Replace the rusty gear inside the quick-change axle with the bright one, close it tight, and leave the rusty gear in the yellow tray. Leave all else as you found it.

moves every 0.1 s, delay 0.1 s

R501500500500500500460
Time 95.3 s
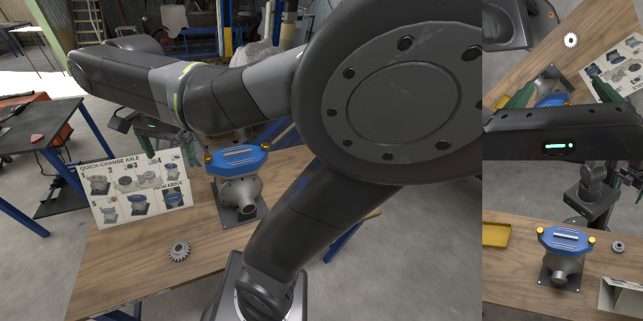C542 R455580340500600500404500526110e524508279

R503500509500507500460
R507501523500519500460
R508503532500528500500
R509505534500534500460
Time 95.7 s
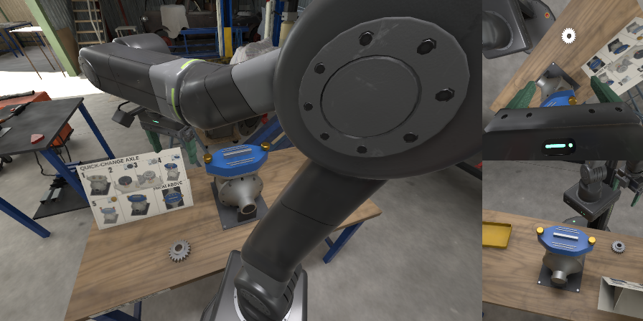C542 R457580348500600500413500549082e520508281

R509507532500536500474
R508508529501537500500
R508510527501537500500
R508511525500537500500
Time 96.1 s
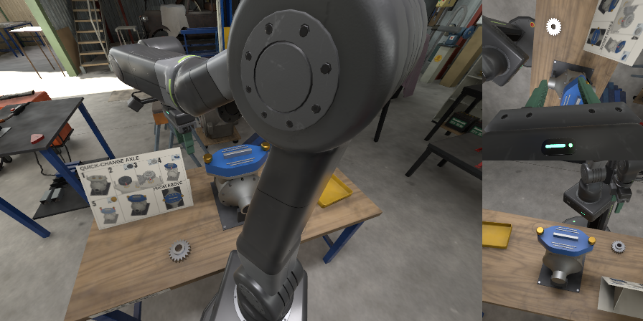C542 R461584361500600500453500588056e513508287

R507513525500537500500
R507514524501536499500
R507515524501536499500
R507517523501537500500
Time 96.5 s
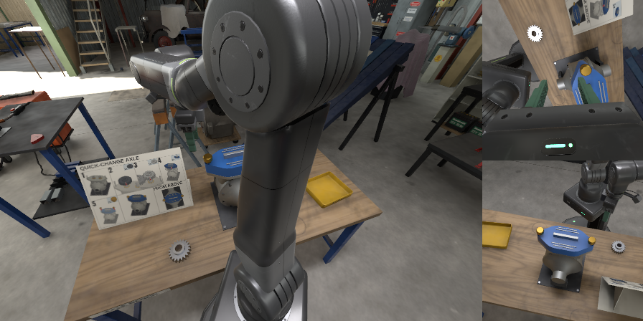C542 R463590372500600500506500600056e508509294

R507520524500537500500
R507522525500537500500
R506524523501532500500
R505525516501525500500
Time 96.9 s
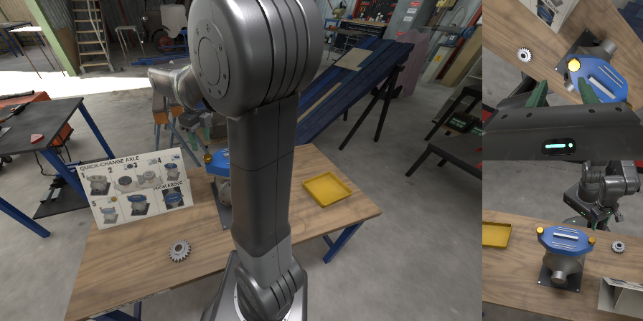C542 R466600382500600500557500582056e502511303

R504519509501516500500
R502508503
hold
hold
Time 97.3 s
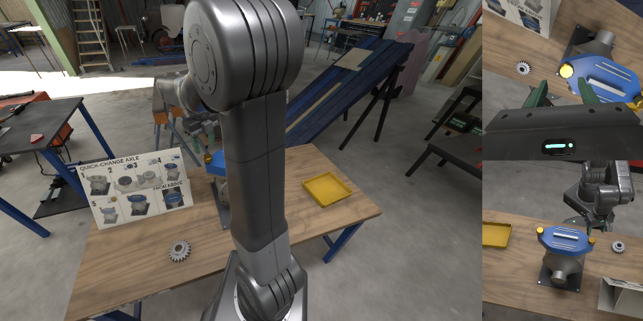C542 R467605385500600500568500574056e501511306

hold
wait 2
R502499499
hold
hold
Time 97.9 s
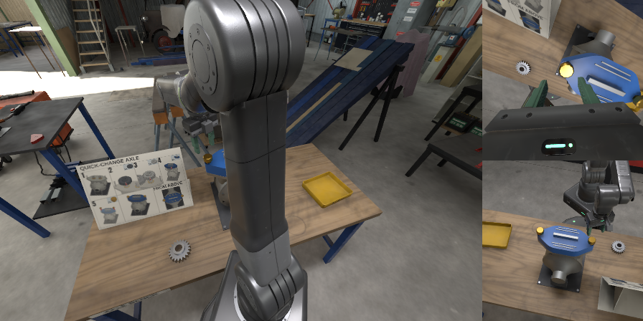C542 R467605385500600500567500574056e501511306

R501500500
R501505503500501500500
R502511507
R502515506500501500500
R501518503
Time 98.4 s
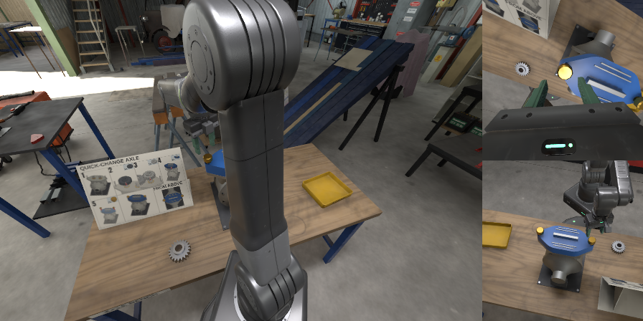C542 R467608387500600500568500573056e499512309

R501519500500501500500
R501519500
R501518500
R501517499
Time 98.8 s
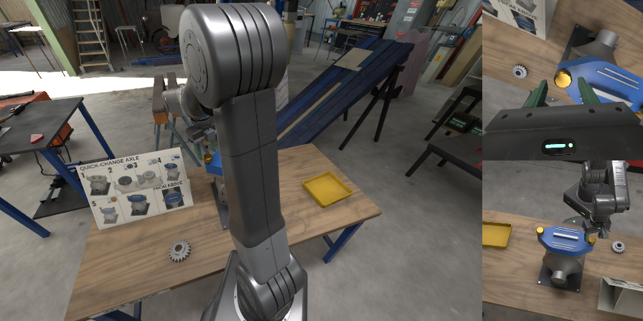C542 R467617387500600500569500572056e497514312

R501514499
R501511499
R501506499
hold
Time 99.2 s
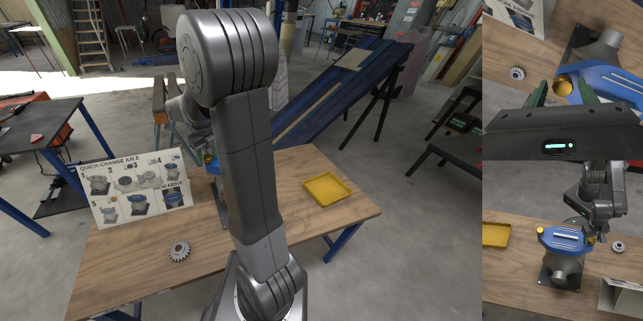C542 R467623387500600500569500572056e496514314

hold
R501499499500500501460
R501499499500500500460
R501500499500500500460
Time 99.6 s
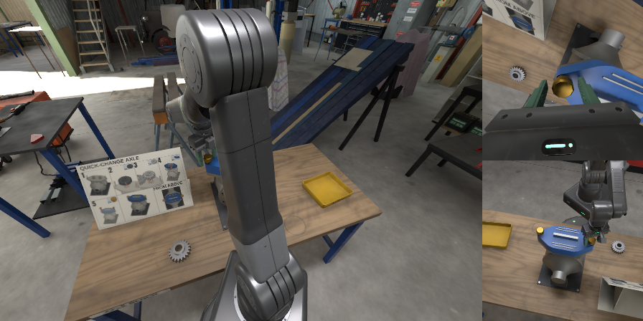C542 R467623387500600500569500572056e496514314

hold
R501499499500500500460
R500499499500500500490
R500499499500500500490
R500499499500500500490
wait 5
R500499499500475500500
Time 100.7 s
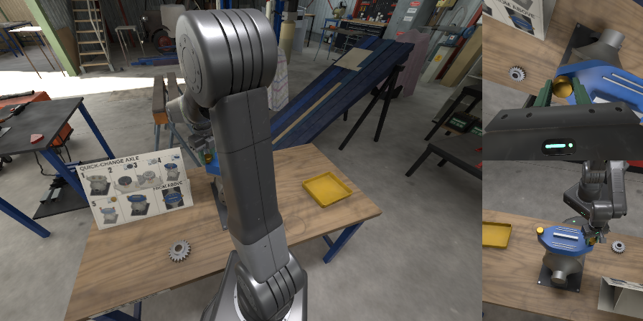C542 R467623387500600500569500572037e496515314

R500499499500450500500
R500499499500441500500
R500499499500440500500
R500499499500440500500
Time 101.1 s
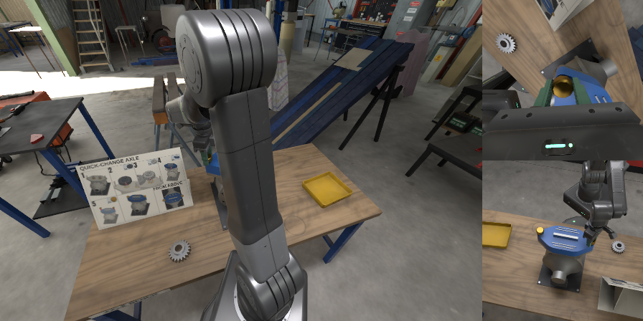C542 R467623387500600500495500600037e496514314

R500499499500440500500
R500499499500440500500
R500499499500441500500
R500499499500441500500
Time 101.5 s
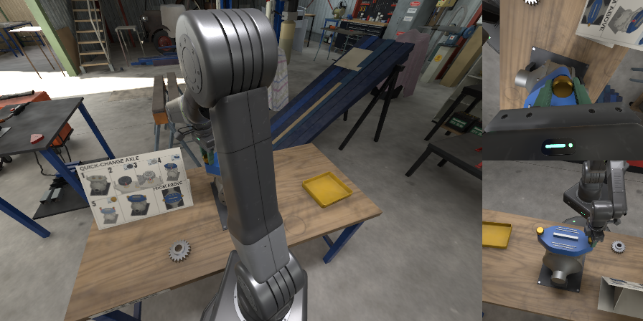C542 R467623387500600500419500559037e496514314

R500499499500440500500
R500499499500440500500
R500499499500440500500
R500499499500441500500
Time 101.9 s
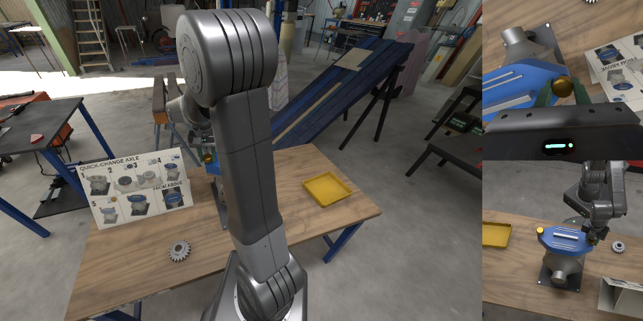C542 R467623387500600500404500473037e496514314

R500499499500441500500
R500499499500440500500
R500499499500440500500
R500499499500440500500
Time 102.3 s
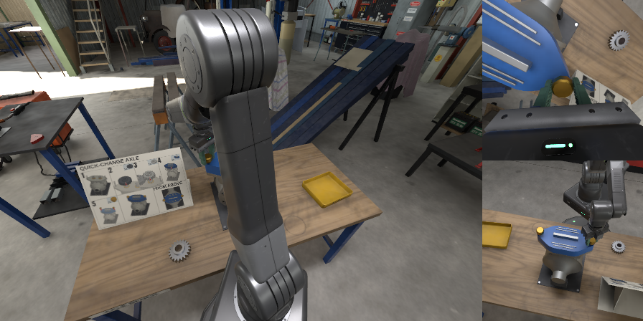C542 R467623387500600500461500408037e496514314

R500499499500441500500
R500499499500441500500
R500499499500440500500
R500499499500440500500
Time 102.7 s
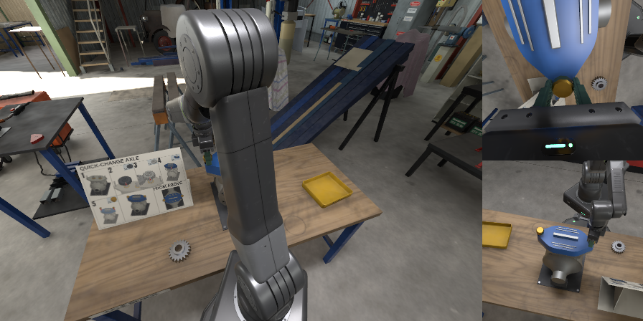C542 R467623387500600500548500412037e496514314

R500499499500441500500
R500499499500441500500
R500499499500441500500
R500499499500441500500
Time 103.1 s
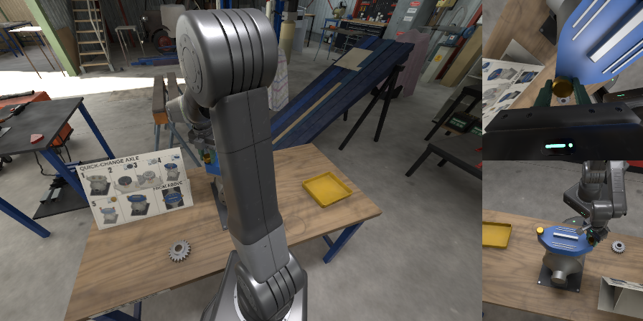C542 R467623387500600500598500482037e496514314

R500499499500444500510
R500499499500465500509
R500499499500488500500
hold
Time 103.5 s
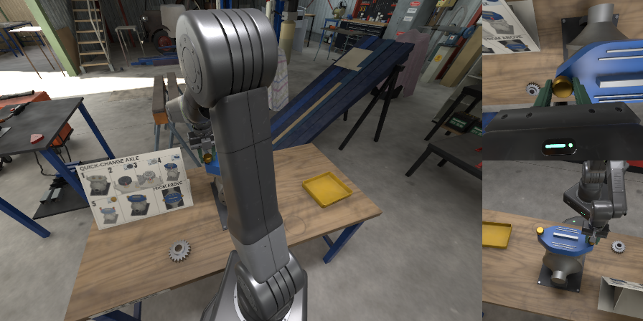C542 R467623387500600500594500535040e496514314

hold
hold
hold
hold
R501500499500525500500
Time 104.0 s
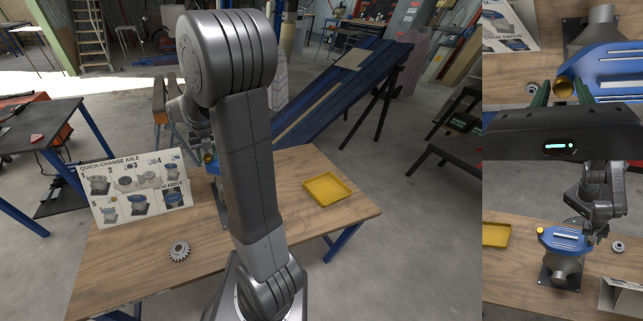C542 R467622387500600500594500535046e496514314

R501500499500550500500
R501499499500558500500
R501499499500559500500
R501499499501560500500
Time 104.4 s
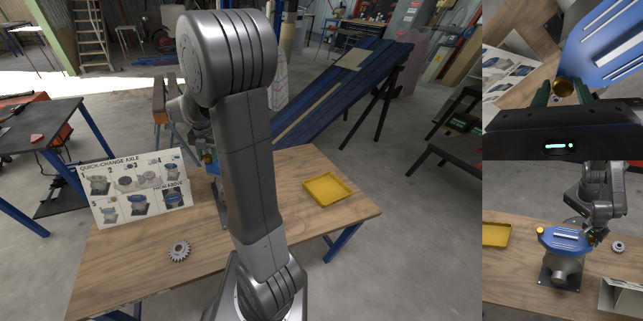C542 R467622387500600500590500456046e496514314

R501500499500559500500
R501500499500559500500
R501500500500560500500
R501499499500559500500
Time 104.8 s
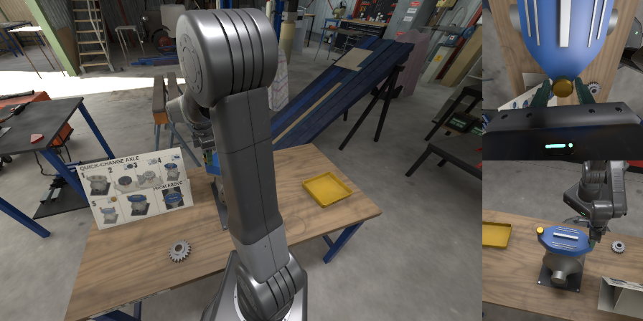C542 R467623387500600500521500402046e496514314

R501499499500559500500
R501499499500559500500
R501499499500559500500
R501499499500560500500
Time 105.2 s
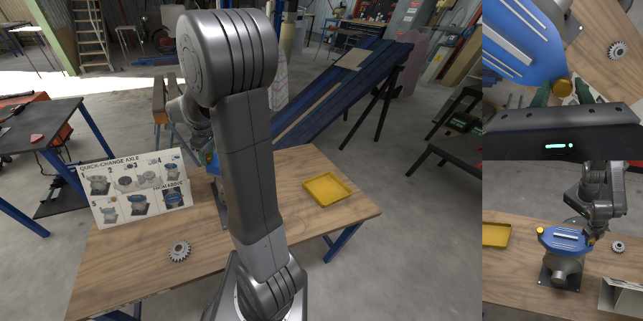C542 R467622387500600500438500422046e496514314

R501500499500560500500
R500500500500559500500
R500500500500559500500
R501499499500559500500
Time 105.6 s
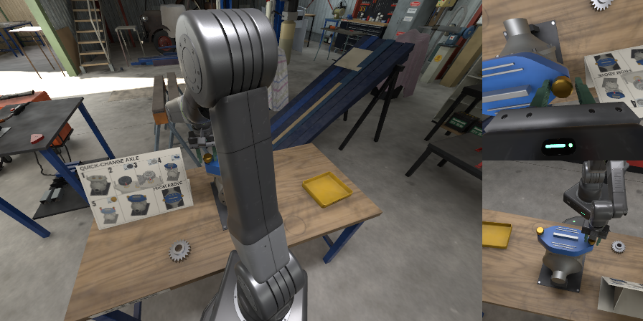C542 R467623387500600500400500500046e496514314

R501499499500559500500
R501499499500560501500
R501499499500560500500
R501499499500559500500
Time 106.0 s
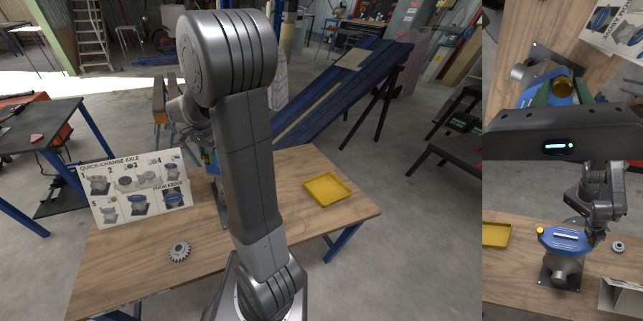C542 R467622387500600500438500579046e496514314

R501500499501555500460
R501500499501535500460
R501499499500512500460
hold
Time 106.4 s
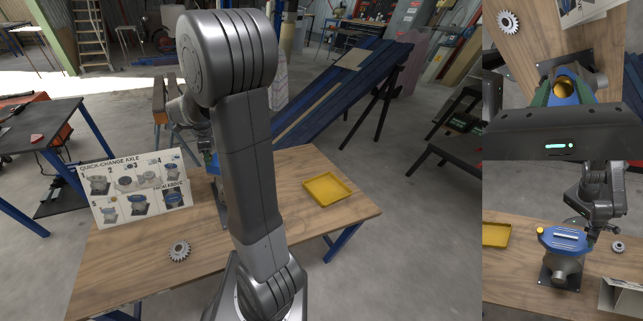C542 R467622387500600500486500599046e496514314

hold
R501500499500500500490
R501500499500496500490
R501500499500475500490
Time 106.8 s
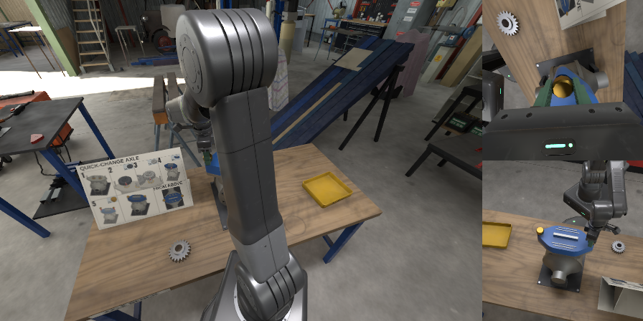C542 R467622387500600500484500599037e496514314

R501500499500453500500
R501500499500443500500
R501500499500440500500
R501500499500440500500
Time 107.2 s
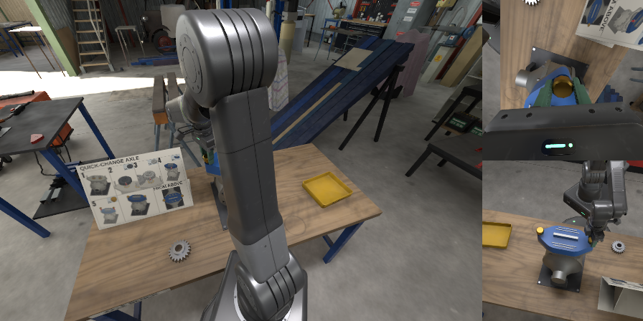C542 R467622387500600500419500558037e496514314

R501500499500441500500
R500500499500441500500
R500500499500440500500
R500500499500440500500
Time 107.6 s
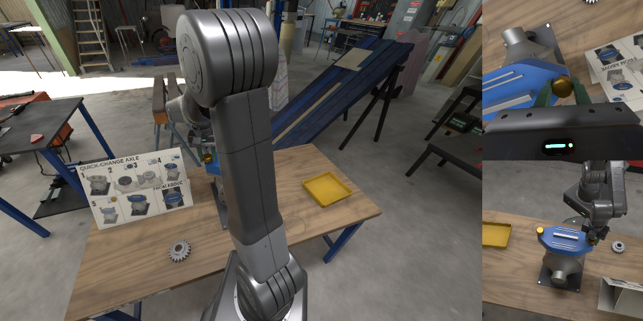C542 R467622387500600500404500473037e496514314

R500500499500441500500
R500500499500441500500
R500500499500441500500
R500500499500440500500
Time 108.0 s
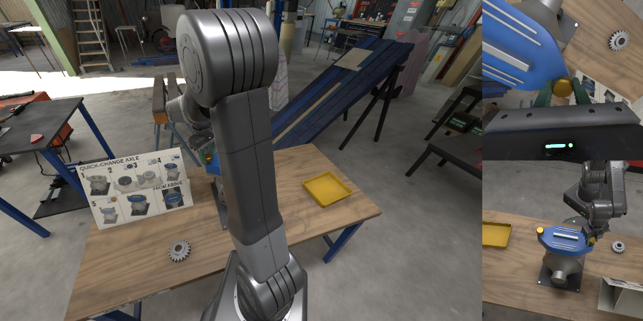C542 R467622387500600500461500408037e496514314

R500500499500440500500
R500500499500441500500
R500500499500441500500
R500500499500440500500
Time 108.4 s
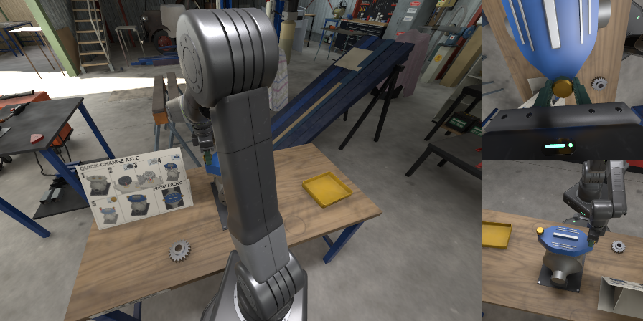C542 R467622387500600500547500412037e496514314

R500500499500440500500
R500500498500441500500
R500500498500441500500
R500500498500440500500
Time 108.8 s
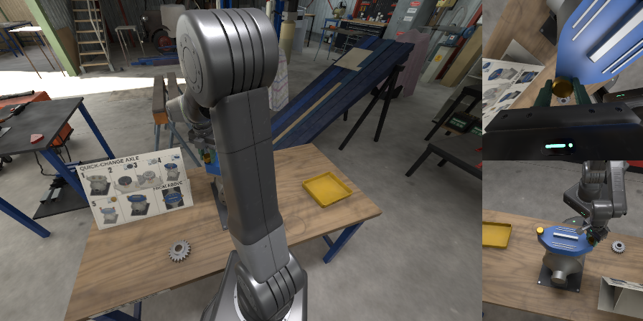C542 R467622387500600500598500482037e496514314

R500500498500444500510
R500500498500466500509
R500500498500488500500
hold
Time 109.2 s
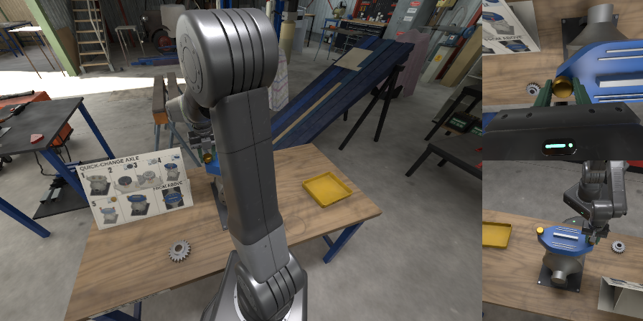C542 R467622387500600500594500535046e496514314

hold
hold
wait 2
R501499500500525500500
R501499500500550500500
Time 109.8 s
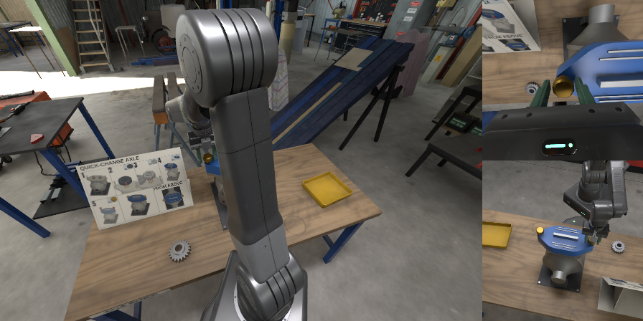C542 R467622387500600500595500531046e496514314

R501499499500559500500
R501499499500559500500
R501500499500559500500
R501500499500559500500
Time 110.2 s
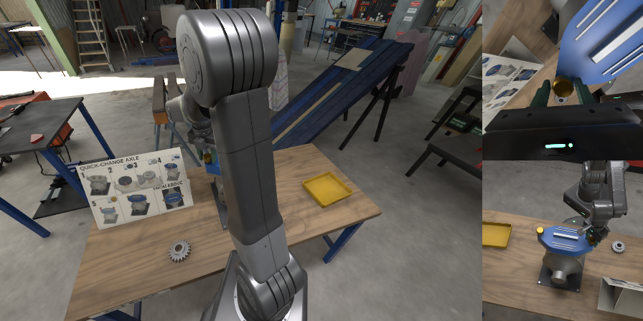C542 R467622387500600500584500446046e496514314

R501499499500559500500
R501499499500560500500
R501500499500560500500
R501500499500559500500
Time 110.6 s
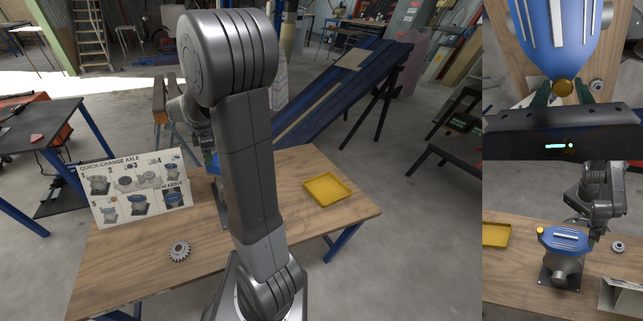C542 R467622387500600500510500401046e496514314

R501499500500559500500
R501499500500559500500
R501500499500559500500
R500500499500560500500
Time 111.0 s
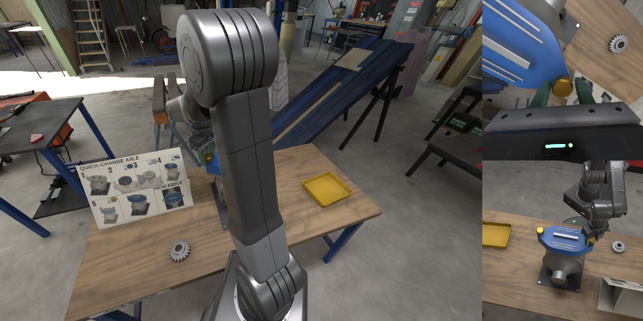C542 R467622387500600500429500429046e496514314

R500499499500560500500
R501499499500559500500
R501499499500559500500
R501499499500559500500
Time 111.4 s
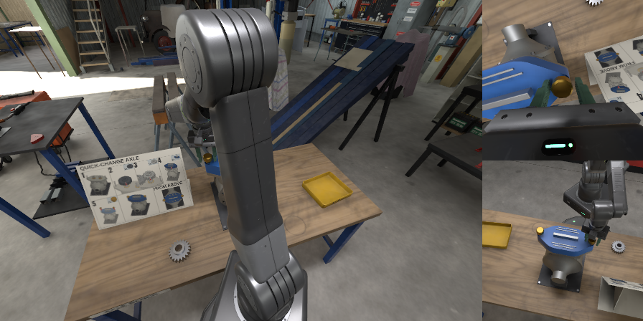C542 R467622387500600500401500512046e496514314

R501500499500559501500
R501500499500559501500
R501499500500560500500
R501499500500556500460
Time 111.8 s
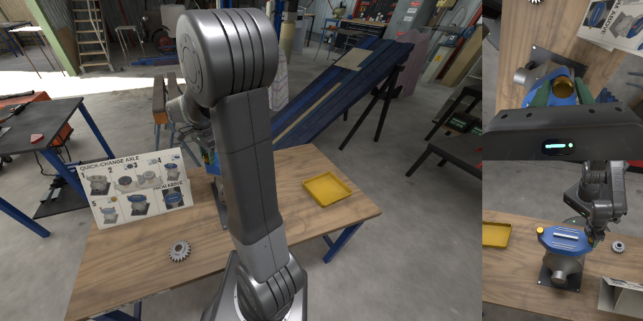C542 R467622387500600500447500585046e496514314

R501500499500534500460
R501499499500512500460
hold
hold
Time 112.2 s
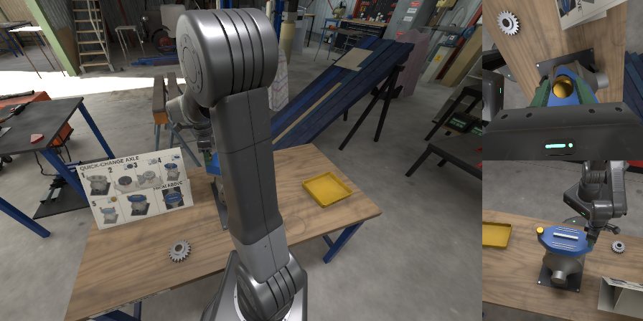C542 R467622387500600500487500599040e496514314

R501500499500500500490
R501500499500496500490
R501500499500475500490
R501500499500452500500
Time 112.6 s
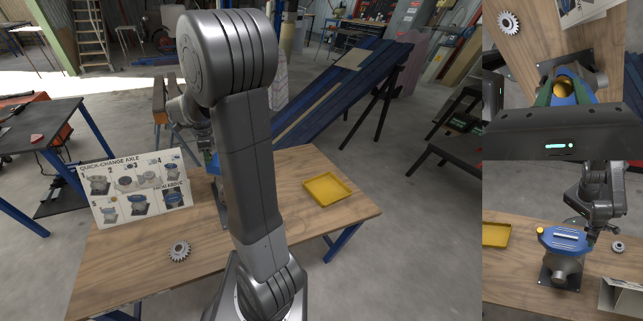C542 R467622387500600500480500598037e496514314

R501500499500442500500
R501500499500441500500
R501500499500441500500
R500500499500441500500
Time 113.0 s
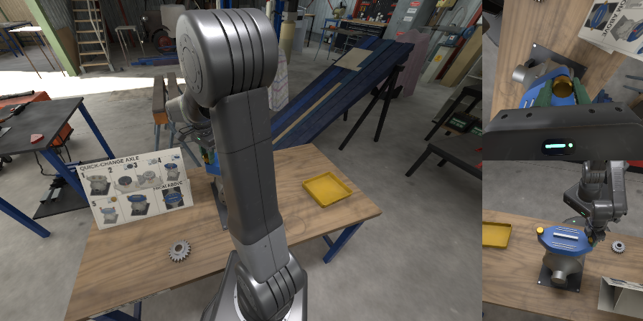C542 R467622387500600500413500549037e496514314

R500500499500441500500
R500500499500440501500
R500500499500440500500
R500500499500441500500
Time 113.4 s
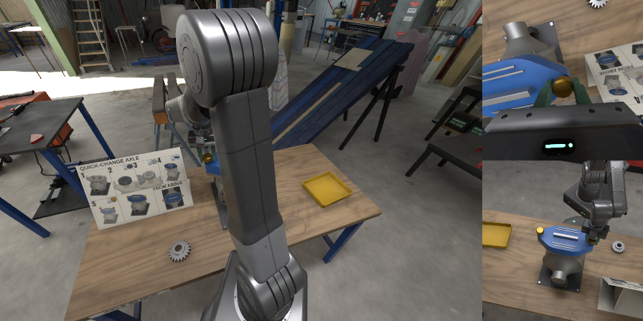C542 R467622387500600500407500462037e496514314

R500500499500441500500
R500500499500440500500
R500500499500440500500
R500500499500441500500
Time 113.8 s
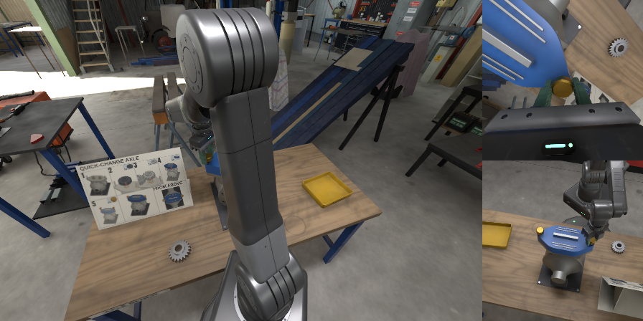C542 R467622387500600500472500404037e496514314

R500500499500441500500
R500500499500441500500
R500500499500441500500
R500500499500440500500
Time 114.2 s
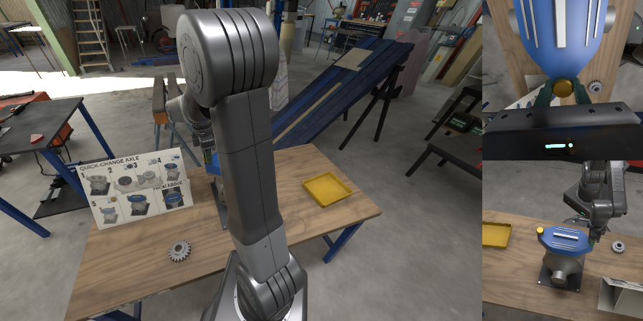C542 R467622387500600500557500418037e496514314

R500500498500440500500
R500500498500441500500
R500500498500441500500
R500500498500445500510
